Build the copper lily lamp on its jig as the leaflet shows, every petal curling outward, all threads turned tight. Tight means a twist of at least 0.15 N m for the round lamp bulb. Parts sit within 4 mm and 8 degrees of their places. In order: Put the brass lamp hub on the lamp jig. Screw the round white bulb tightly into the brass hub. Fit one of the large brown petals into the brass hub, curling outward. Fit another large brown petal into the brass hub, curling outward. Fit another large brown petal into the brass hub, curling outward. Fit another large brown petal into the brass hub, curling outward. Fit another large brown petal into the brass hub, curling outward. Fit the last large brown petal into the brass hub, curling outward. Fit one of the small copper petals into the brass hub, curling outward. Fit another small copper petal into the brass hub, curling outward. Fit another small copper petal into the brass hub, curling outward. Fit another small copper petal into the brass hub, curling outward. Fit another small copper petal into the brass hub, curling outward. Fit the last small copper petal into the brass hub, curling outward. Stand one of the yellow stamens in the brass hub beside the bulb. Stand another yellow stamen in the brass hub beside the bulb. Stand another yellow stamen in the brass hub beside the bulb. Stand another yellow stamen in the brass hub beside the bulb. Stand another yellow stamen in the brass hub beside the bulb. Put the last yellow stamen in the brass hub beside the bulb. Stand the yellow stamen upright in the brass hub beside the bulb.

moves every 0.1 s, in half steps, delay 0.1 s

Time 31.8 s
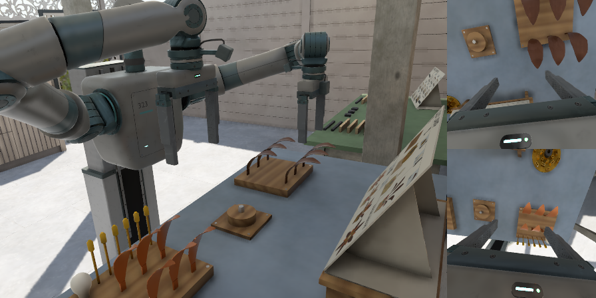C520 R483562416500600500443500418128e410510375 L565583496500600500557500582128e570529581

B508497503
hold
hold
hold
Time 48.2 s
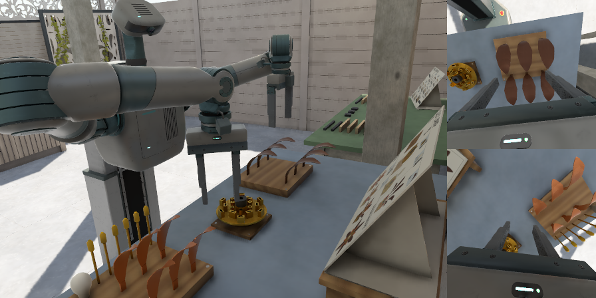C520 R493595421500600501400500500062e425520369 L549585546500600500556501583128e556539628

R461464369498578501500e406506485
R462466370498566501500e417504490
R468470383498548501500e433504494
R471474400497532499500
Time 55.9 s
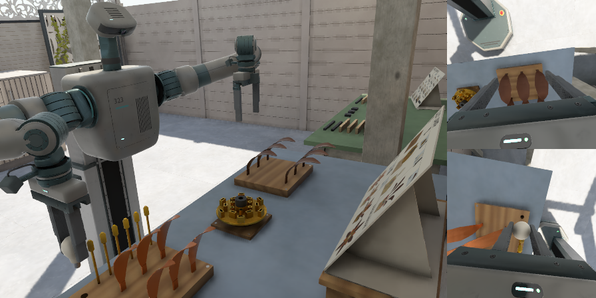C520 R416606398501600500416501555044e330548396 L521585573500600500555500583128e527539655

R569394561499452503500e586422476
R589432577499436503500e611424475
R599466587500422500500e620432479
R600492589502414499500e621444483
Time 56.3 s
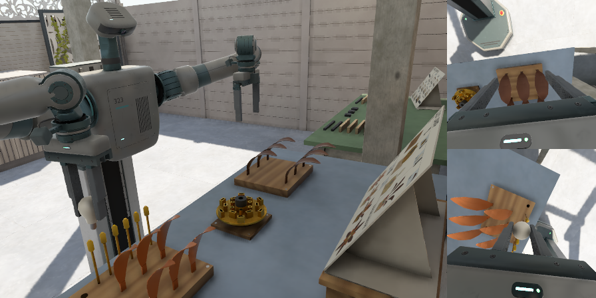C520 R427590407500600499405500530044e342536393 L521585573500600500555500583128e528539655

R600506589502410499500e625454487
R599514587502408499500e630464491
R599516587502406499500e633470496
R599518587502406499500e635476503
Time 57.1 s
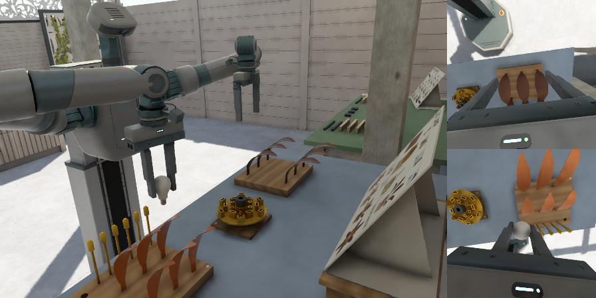C520 R460594435499600499426499433044e385524391 L521585573500600500555500583128e527539655

R598518585502408499500e637504534
R598516585502408499500e633508539
R599516587501408497500e630514545
R600516589501410497500e630516552
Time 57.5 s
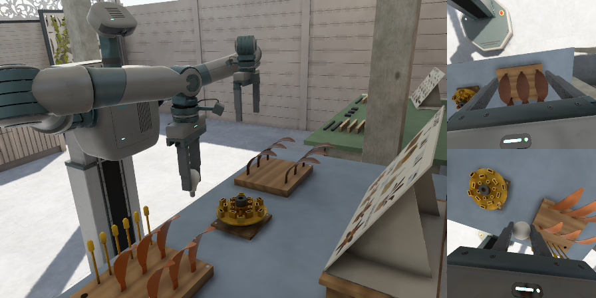C520 R477597449499600500470500405044e408523396 L521585573500600500555500583128e527539655

R606518590501416497500e629520560
R610520593501426497500e631522570
R608526594501444497500e625524576
R600534589501460497500e614528576
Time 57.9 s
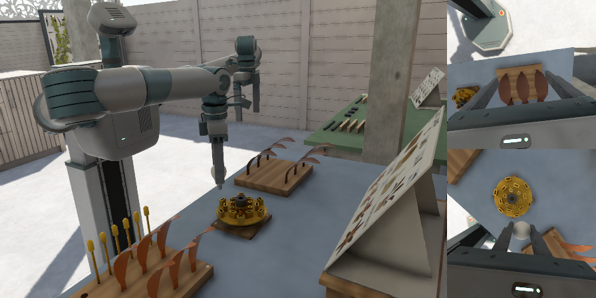C520 R495600464499600500516500401044e429526406 L521585573500600500555500583128e527539655

R575548567501478497500
R549560543
R523560519499496498500
R509548506
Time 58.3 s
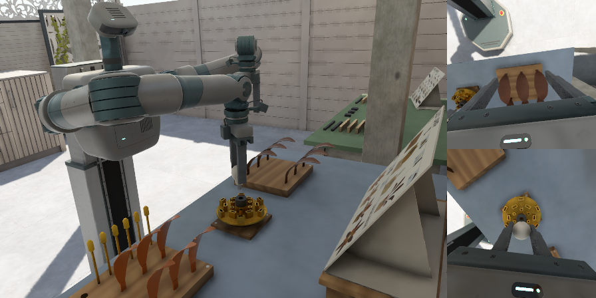C520 R507608475499600500529500404044e445531416 L522585573500600500555500583128e527539655

R500530500
hold
hold
hold
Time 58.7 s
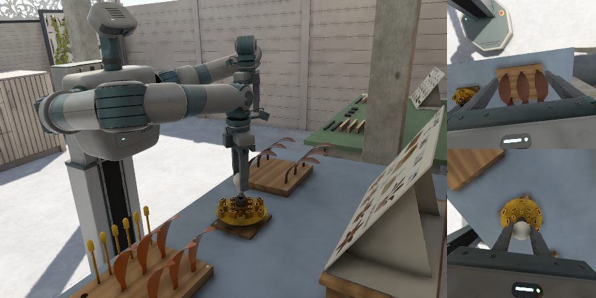C520 R508613475500600500530500405044e447535417 L521585573500600500555500583128e527539655

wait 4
R495498499
hold
hold
hold
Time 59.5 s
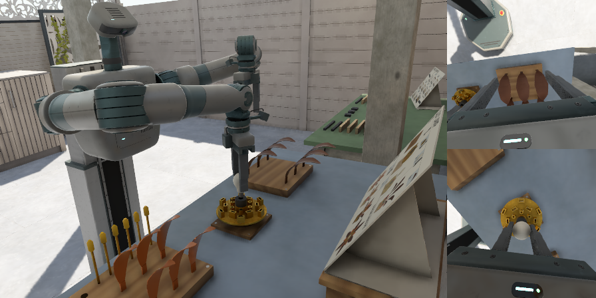C520 R508613475500600500530500404044e447535417 L521585573500600500555500583128e527539655

hold
R497500499
R497502499
R497506499
R497510499502500499500
R497512499
R497514499
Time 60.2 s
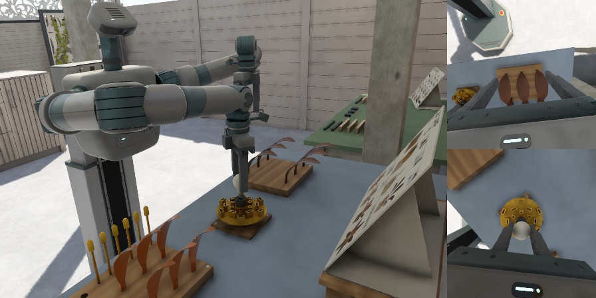C520 R508614475500600500530500404044e447536417 L521585573500600500555500583128e527539655

R497512499
R499512498
hold
hold
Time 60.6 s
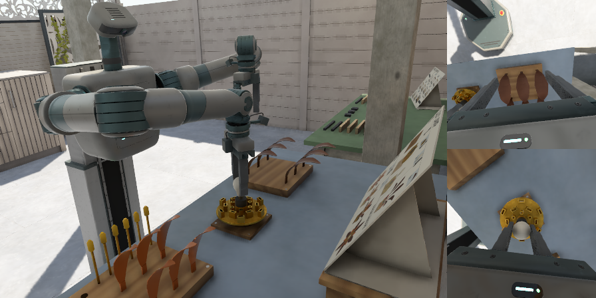C520 R508617475500600501530501404044e447537416 L521585573500600500555500583128e527539655

hold
hold
R497502499497524499500
R497502499497550499500
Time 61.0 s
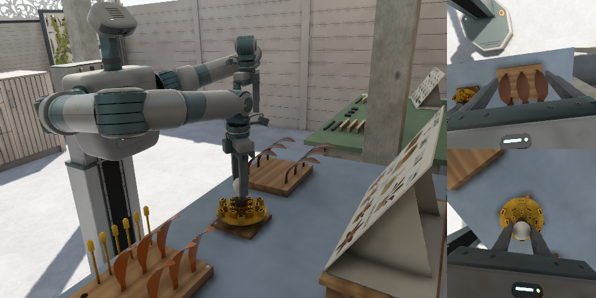C520 R508617475500600501530501404044e446538416 L521585573500600500555500583128e527539655

R497502499498588501500e504488507
R497502499500616500500
R497502499500634500500
R497502499500642500500e505484509
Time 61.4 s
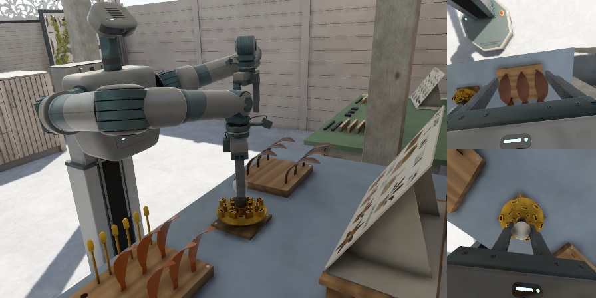C520 R508617475500600500490500400044e447536417 L521585573500600500555500583128e527539655

R497502499500646500500
R497502499500646500500
R497502499500646500500e502480508
R497502499500646500500
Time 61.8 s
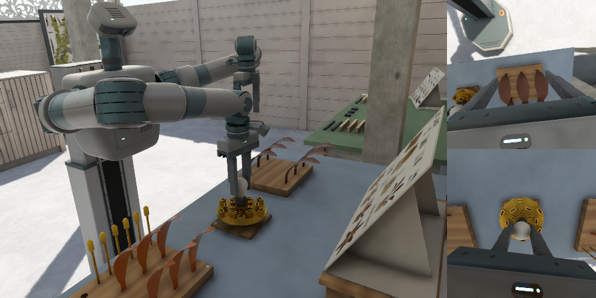C520 R508617475500600500422500438044e447533417 L521585573500600500555500583128e527539655

R497502499500646500500
R497502499500646500500e503480510
R497502499500648500500
R497502499500648500500e502474511
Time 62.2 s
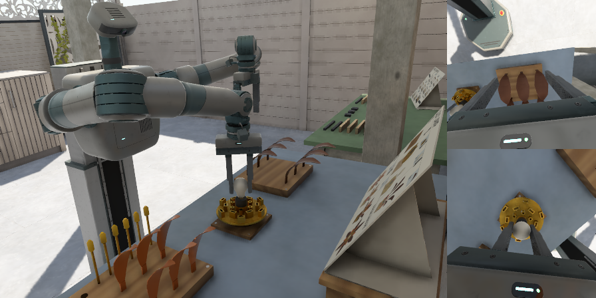C520 R508617475500600500401500514044e447530418 L521585573500600500555500583128e527539655

R497502499500646500500
R497502499502646499500
R497502499502646499500e504474514
R497502499502646499500
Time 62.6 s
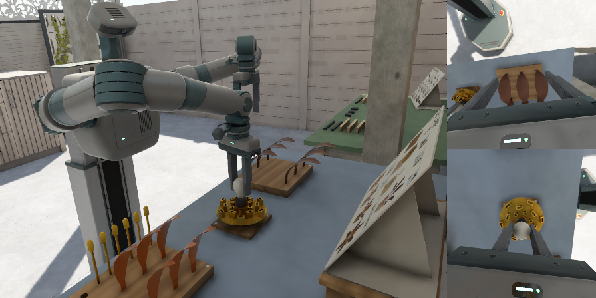C520 R508618475500600500443500582044e447525420 L521585573500600500555500583128e527539655

R497502499501646502500
R497502499501646502500
R497502499501646502500e505470520
R497502499500646500500
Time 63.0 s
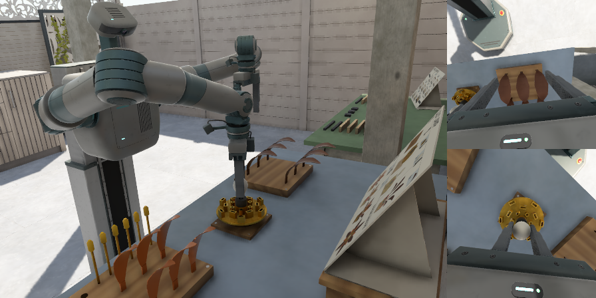C520 R508618475500600500522500598044e447521422 L521585573500600500555500583128e527539655

R497502499500646500500
R497502499500646500500
R497502499500646500500
R497502499500640500500e508462533
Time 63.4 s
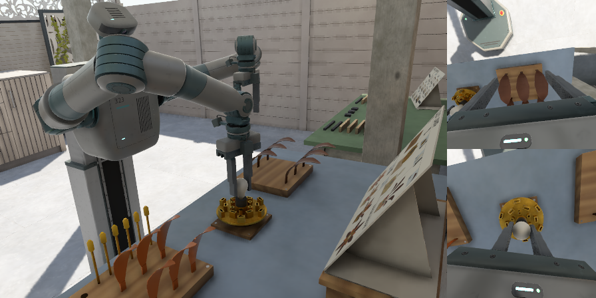C520 R508618475500600500586500551044e447515426 L521585573500600500555500583128e527539655

R497500499500612500500
R497500499500578500500
R497500499500544500500
hold
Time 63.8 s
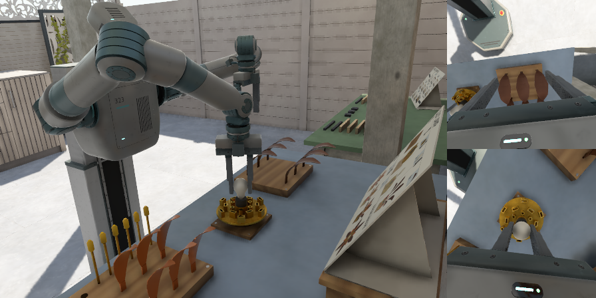C520 R508618475500600501599500486044e448509430 L521585573500600500555500583128e527539655

hold
hold
hold
R497500499500500500512
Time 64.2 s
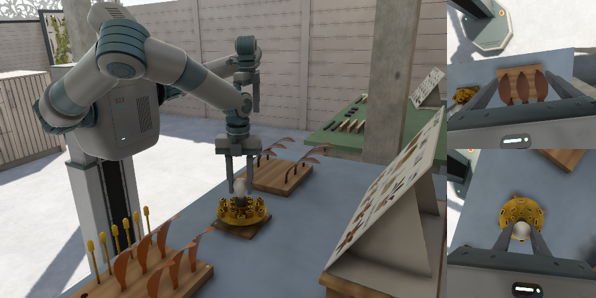C520 R508618475500600501597500478044e448508430 L521585573500600500555500583128e527539655

hold
hold
hold
R497498499500494500500
